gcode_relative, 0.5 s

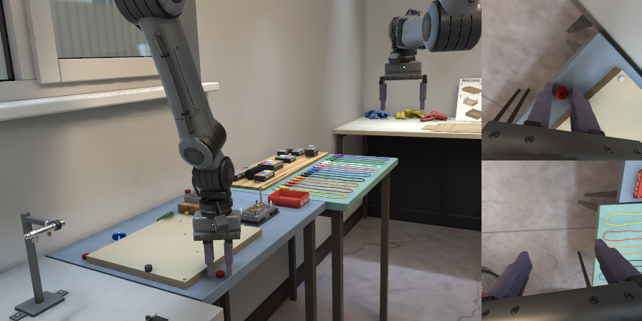R 508 -95 1099, 0 0 -100, 0 100 0, 94. L -64 222 820, -1 0 -100, -38 93 1, 29. Base. Camera -828 -188 1239, 89 40 -21, 40 -91 -6

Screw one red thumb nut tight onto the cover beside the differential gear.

T2 G91 G1 X-0.3 Y0.0 Z-2.8 A0.0 B0.0 C0.0 S0.0
